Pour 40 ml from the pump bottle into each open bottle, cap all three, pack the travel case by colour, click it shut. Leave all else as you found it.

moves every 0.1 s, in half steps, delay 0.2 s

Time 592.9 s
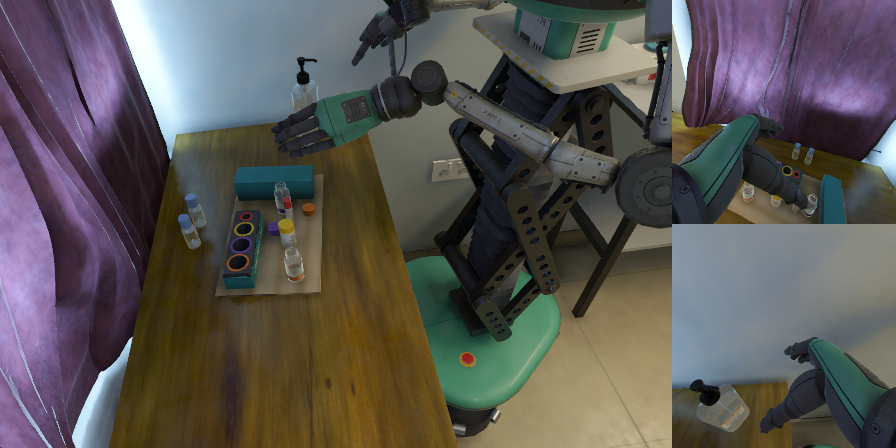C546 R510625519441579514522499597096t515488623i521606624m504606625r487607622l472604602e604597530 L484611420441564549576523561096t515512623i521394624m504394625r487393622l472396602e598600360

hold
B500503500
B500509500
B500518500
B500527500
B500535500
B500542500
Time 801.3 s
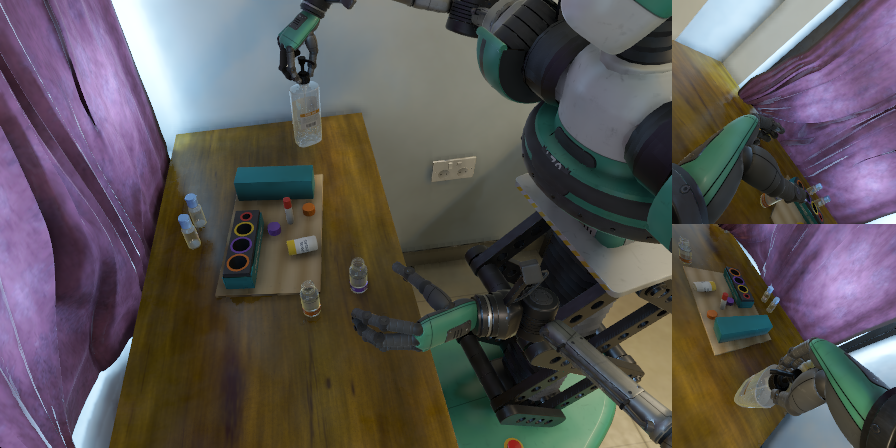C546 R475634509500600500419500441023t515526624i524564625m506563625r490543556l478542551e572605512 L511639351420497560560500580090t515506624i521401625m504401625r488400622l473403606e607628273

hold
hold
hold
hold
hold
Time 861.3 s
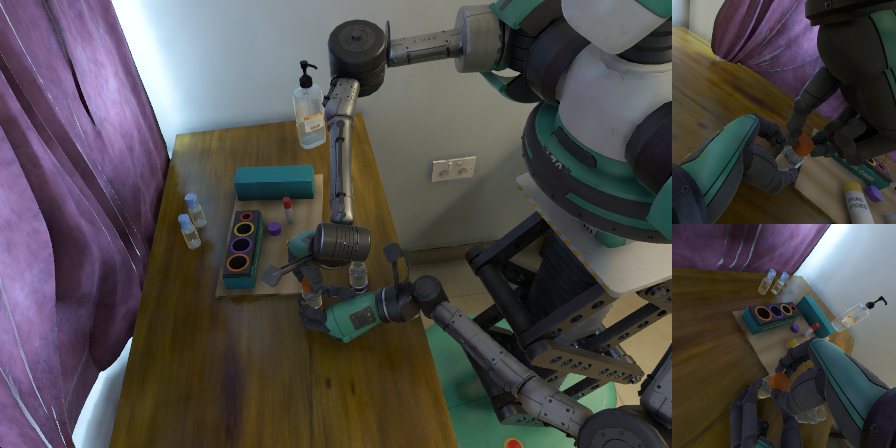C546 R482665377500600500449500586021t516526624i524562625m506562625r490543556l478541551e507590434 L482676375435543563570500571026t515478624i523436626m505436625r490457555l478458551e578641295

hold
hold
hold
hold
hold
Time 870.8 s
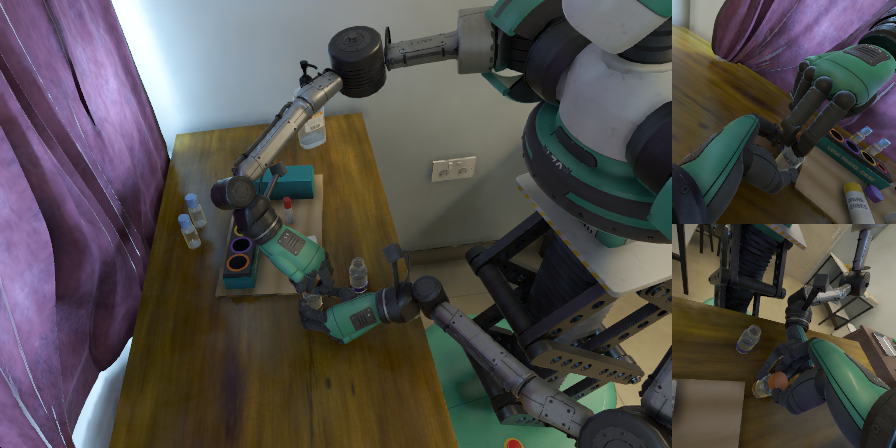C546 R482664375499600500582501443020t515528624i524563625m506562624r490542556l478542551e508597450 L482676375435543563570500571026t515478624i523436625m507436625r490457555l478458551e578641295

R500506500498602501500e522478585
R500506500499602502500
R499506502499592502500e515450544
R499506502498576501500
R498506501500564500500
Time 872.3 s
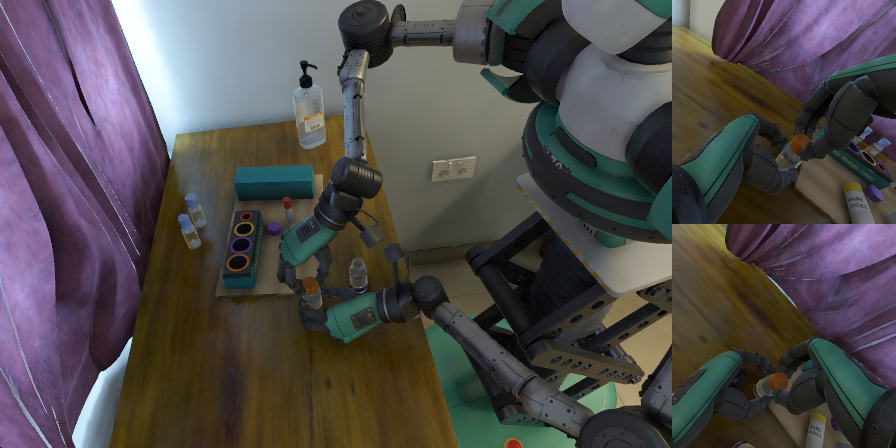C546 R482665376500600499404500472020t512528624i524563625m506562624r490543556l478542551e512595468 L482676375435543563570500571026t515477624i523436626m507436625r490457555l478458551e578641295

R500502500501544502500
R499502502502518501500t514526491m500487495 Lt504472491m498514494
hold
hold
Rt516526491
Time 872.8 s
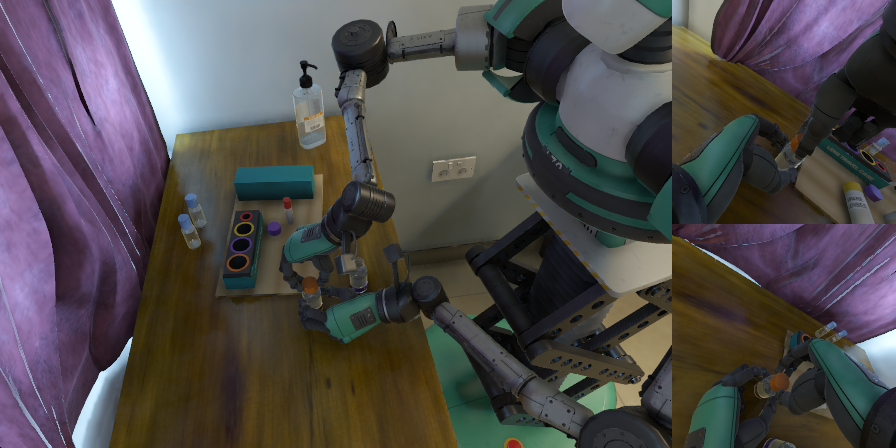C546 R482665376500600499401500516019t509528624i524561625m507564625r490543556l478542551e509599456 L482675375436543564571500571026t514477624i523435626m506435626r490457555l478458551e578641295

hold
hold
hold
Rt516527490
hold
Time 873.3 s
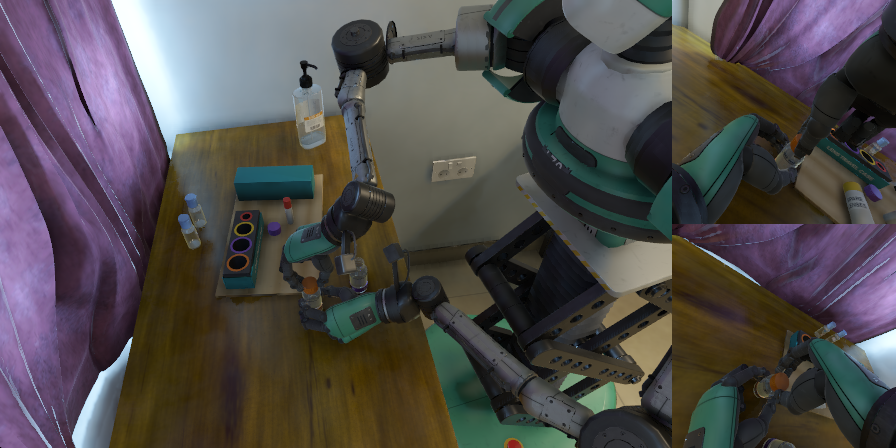C546 R482665376500600499401500516020t510528624i524561625m507564625r490543556l478542551e509599456 L482675375436543564571500571026t514477624i523435626m506435626r490457555l478458551e578641295

hold
hold
Rt517527490i497488496
hold
hold
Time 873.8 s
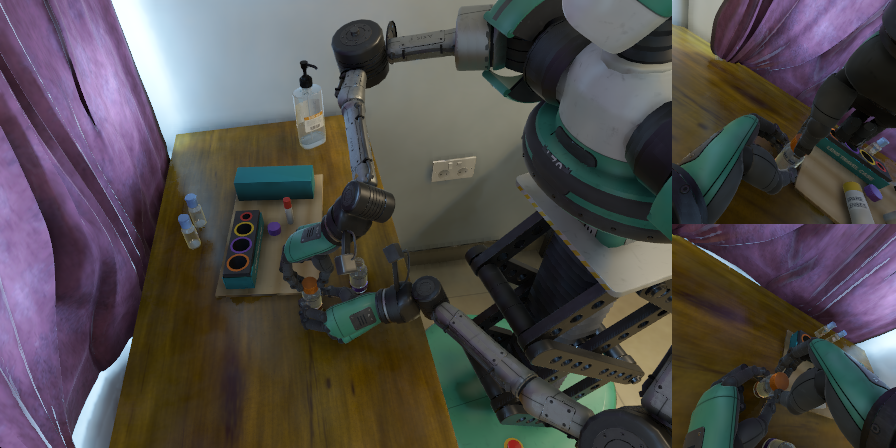C546 R482665376500600499401500515020t511528624i524562625m507563625r490543556l478542551e509599456 L482675375436543564571500571026t514477624i523435626m506435626r490457555l478458551e578641295

hold
hold
hold
hold
hold
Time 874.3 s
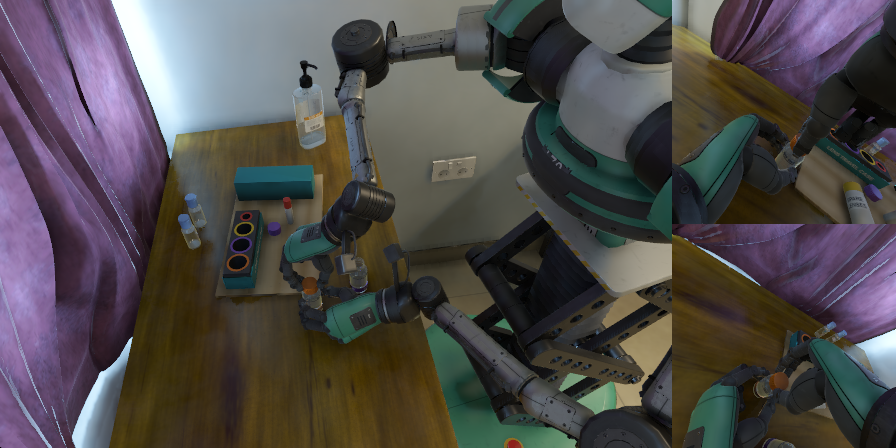C546 R482665376500600499401500515020t513528624i524562625m507563625r490543556l478542551e509599456 L482675375436543564571500571026t514477624i523435626m506435626r490457555l478458551e578641295

hold
hold
Lt506472491m500515493
hold
hold
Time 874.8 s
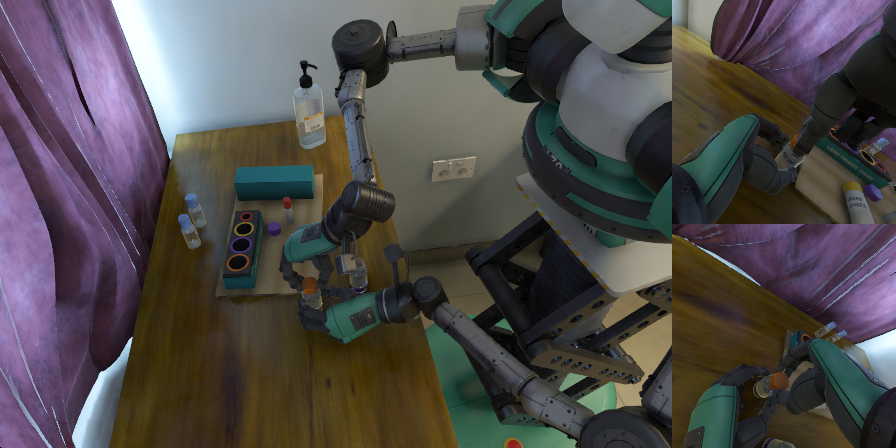C546 R482665376500600499401500515020t513528624i524562625m507563625r490543556l478542551e509599456 L482675375436543564571500571026t514477624i523435626m506435626r490457555l478458551e578641295

hold
hold
hold
hold
hold
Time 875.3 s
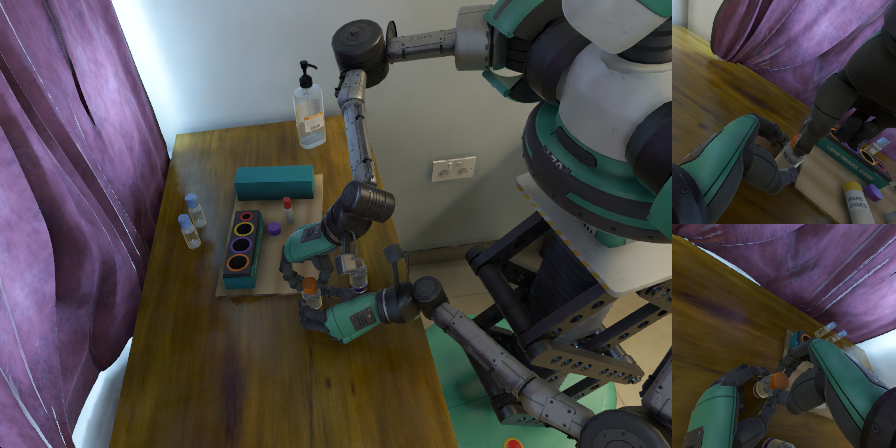C546 R482665376500600499401500515020t513528624i524562625m507563625r490543556l478542551e509599456 L482676375436543564571500571026t515477624i523435626m507435626r490457555l478458551e579641295

hold
Ri497487495m498487494
hold
hold
hold
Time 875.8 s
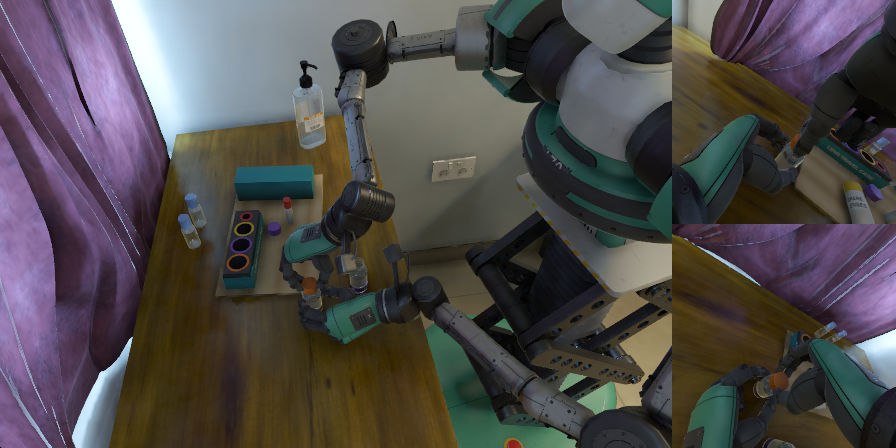C546 R482665376500600499401500515020t513528624i524562625m506563625r490543556l478542551e509599456 L482676375436543564571500571026t515477624i523435626m507435626r490457555l478458551e579641295

hold
hold
hold
hold
hold
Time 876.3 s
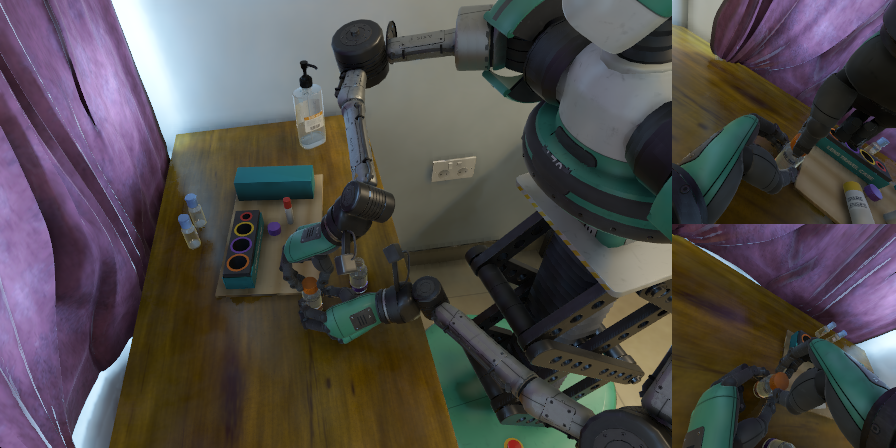C546 R482665376500600499401500515020t513528624i523562625m505563625r490543556l478542551e509599456 L482676375436543564571500571026t515477624i523435626m507435626r490457555l478458551e579641295

hold
hold
hold
hold
hold
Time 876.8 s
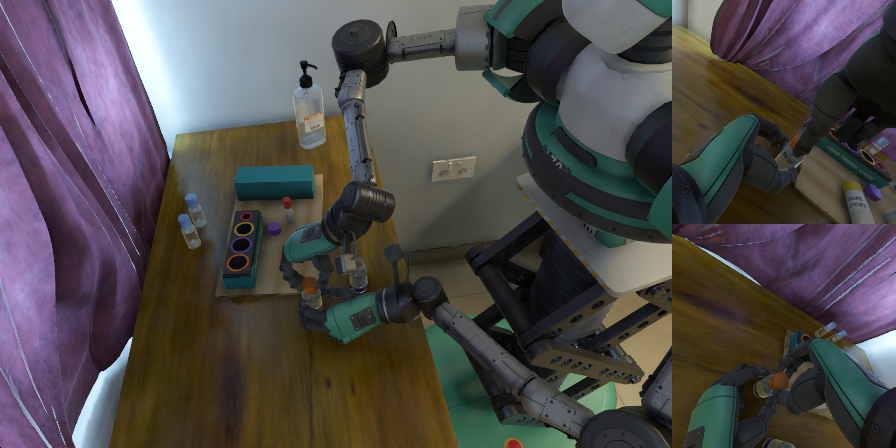C546 R482665376500600499401500515020t513528624i523562625m505563625r490543556l478542551e509599456 L482676375436543564571500571026t515477624i523435626m507435626r490457555l478458551e579641295

hold
hold
hold
Lt507472492m499516493
hold
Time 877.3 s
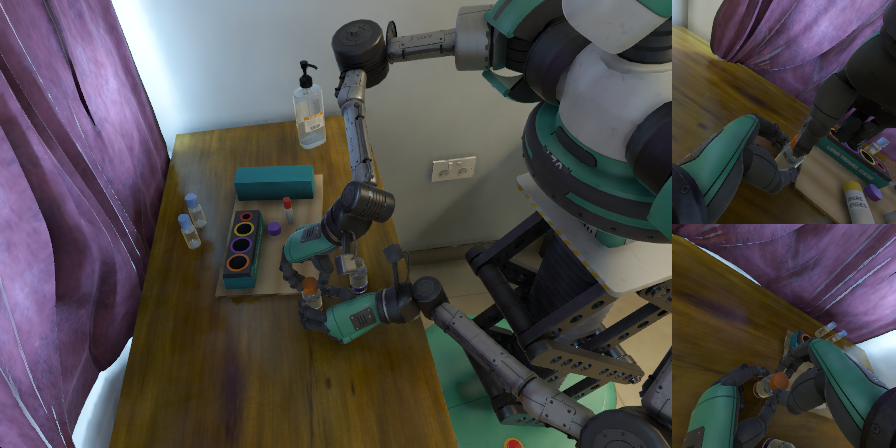C546 R482665376500600499401500515020t513528624i523562625m505563625r490543556l478542551e509599456 L482676375436543564571500571026t515477624i523435626m507435626r490457555l478458551e579641295

hold
hold
hold
hold
hold
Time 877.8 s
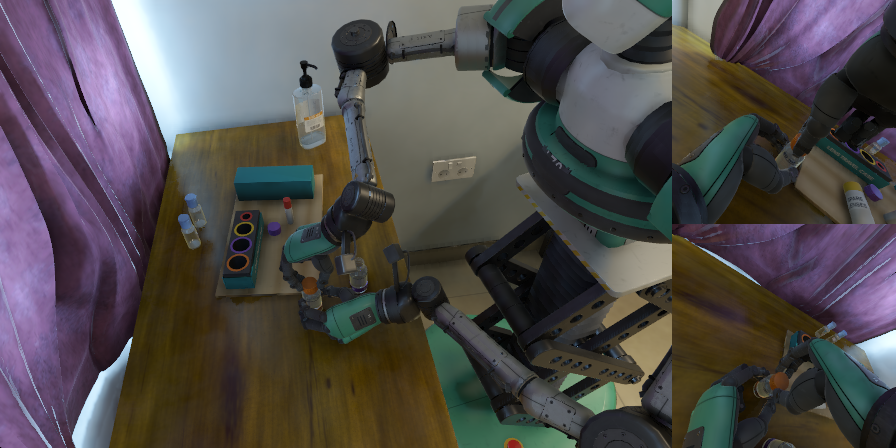C546 R482665376500600499401500515020t513528624i523562625m505563625r490543556l478542551e509599456 L482676375436543564571500571027t515477624i523435626m507435626r490457555l478458551e579641295

Rm500488496
hold
hold
hold
hold
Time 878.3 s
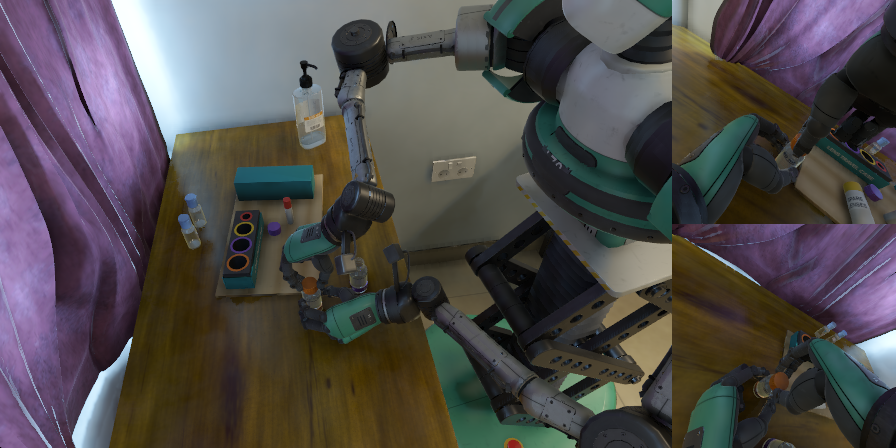C546 R482665376500600499401500515020t513528624i523562625m506563625r490543556l478542551e509599456 L482676375436543564571500571027t515477624i523435626m507435626r490457555l478458551e579641295

hold
hold
hold
hold
hold
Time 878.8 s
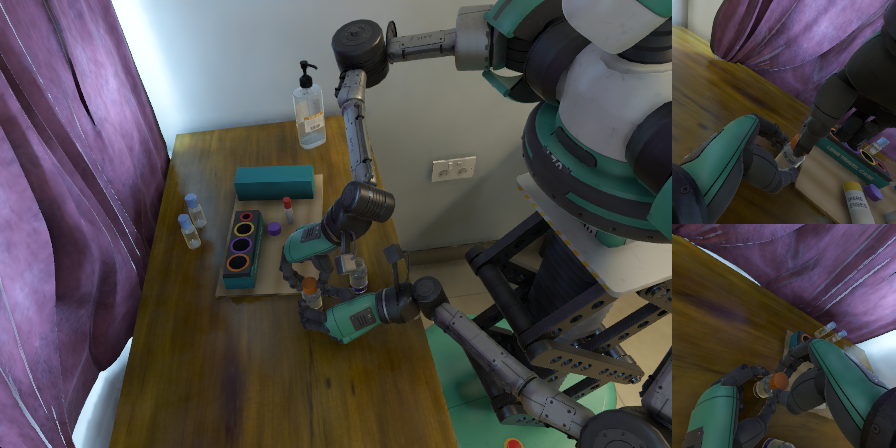C546 R482665376500600500401500515020t513528624i523562625m506563625r490543556l478542551e509599456 L482676375436543564571500571027t515477624i523435626m507435626r490457555l478458551e579641295

hold
hold
hold
hold
R500502500500518500500e497498482
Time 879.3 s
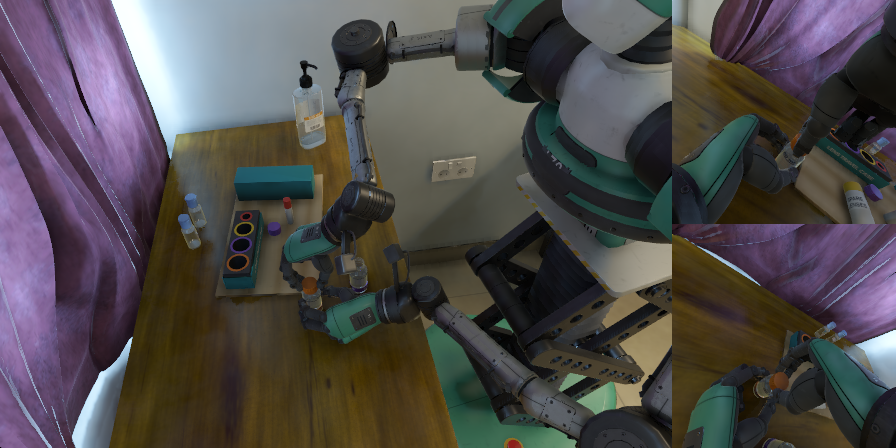C546 R482665376500600500401500515020t513528624i523562625m506563625r490543556l478542551e509599456 L482676375436543564571500571027t515477624i523435626m507435626r490457555l478458551e579641295

R499502502500530500500
R500502500502524501500
Rm499487494
R500502500500504500500
hold
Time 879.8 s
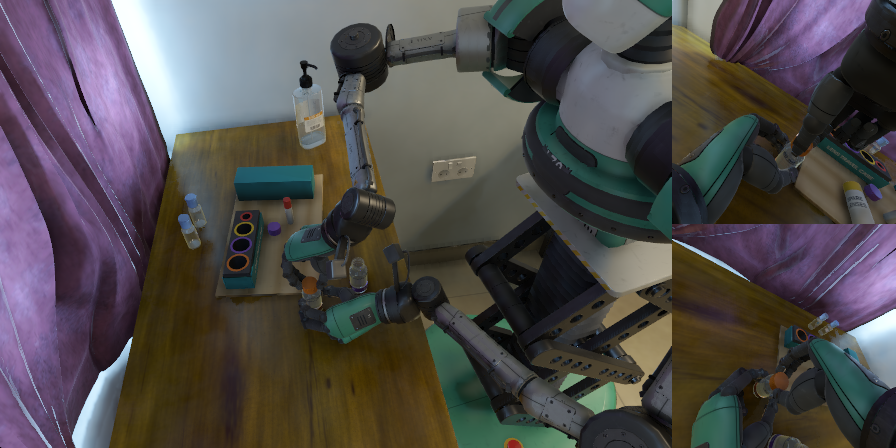C546 R482665376500600500404500529020t513528624i524562625m506563625r490543556l478542551e508599452 L482676375436543564571500571027t515477624i523435626m507435626r490457555l478458551e579641295

hold
hold
hold
hold
hold
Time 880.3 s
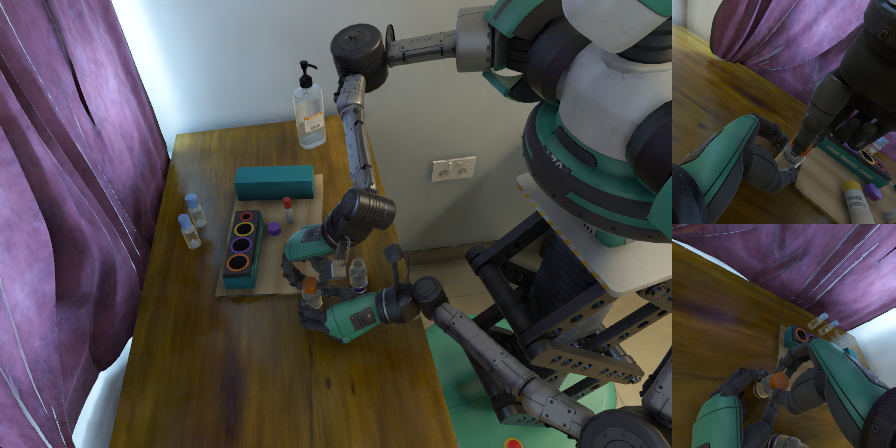C546 R482665376500600500404500529020t513528624i523562625m506563625r490543556l478542551e508599452 L482676375436543564571500570027t515477624i523435626m507435626r490457555l478458551e579641295

hold
hold
hold
hold
hold
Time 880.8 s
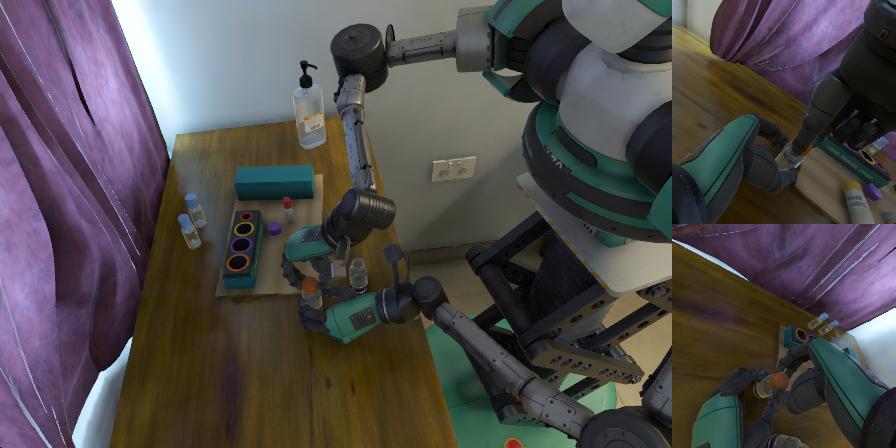C546 R482665376500600500404500529020t513528624i523562625m506563625r490543556l478542551e508599452 L482676375436543564571500570027t515477624i523435626m507435626r490457555l478458551e579641295

hold
hold
hold
hold
hold
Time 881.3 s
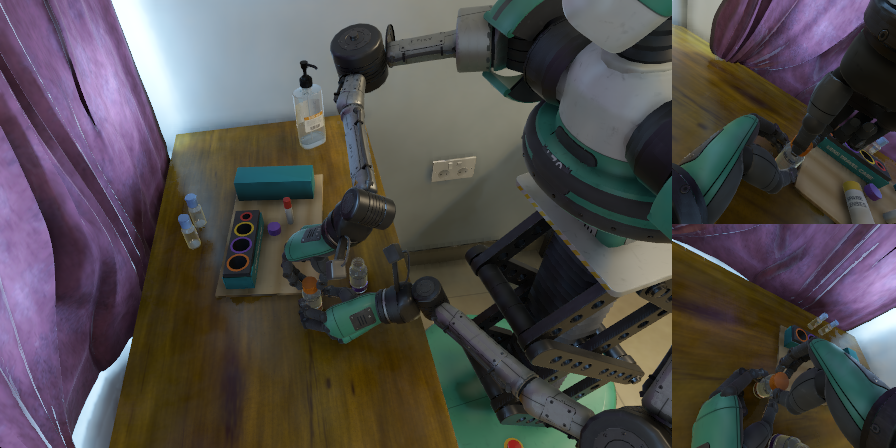C546 R482665376500600500404500529020t513528624i523562625m506563625r490543556l478542551e508599452 L482676375436543564571500570027t515477624i523435626m507435626r490457555l478458551e579641295

hold
hold
hold
hold
hold
